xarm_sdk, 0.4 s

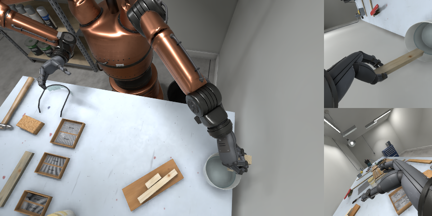R 478 -39 260, 67 74 -1, 74 -66 12, 81, tips 13 -10 103, 18 89 104, 3 90 105, -11 90 102. L 635 646 249, 1 82 -58, -100 2 1, 18, tips 13 -22 104, 20 -53 106, 5 -53 105, -8 -36 47. Camera 755 460 749, -43 -14 -89, -22 97 -5
right.set_servo_cartesian([478.2, -38.6, 260.0, 96.2, -83.0, 131.9])
right.set_gripper_position(850)
right.move_thumb(12.5, -10.3, 103.3)
right.move_index(17.8, 89.0, 104.3)
right.move_middle(3.3, 89.6, 105.3)
right.move_ring(-10.6, 89.9, 102.2)
left.set_servo_cartesian([634.9, 646.0, 248.8, 179.0, 54.9, -91.8])
left.set_gripper_position(195)
left.move_thumb(12.9, -22.0, 104.4)
left.move_index(19.9, -53.2, 105.7)
left.move_middle(5.5, -53.0, 105.1)
left.move_ring(-8.3, -35.8, 47.2)

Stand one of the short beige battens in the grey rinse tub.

right.set_servo_cartesian([478.0, -38.7, 260.1, 96.0, -83.0, 132.1])
left.set_servo_cartesian([635.1, 646.0, 237.2, 179.0, 54.8, -91.7])
left.set_gripper_position(36)
left.move_thumb(13.8, -30.7, 102.4)
left.move_index(19.1, -47.7, 104.2)
left.move_middle(5.4, -49.5, 104.1)
left.move_ring(-8.3, -35.3, 47.5)
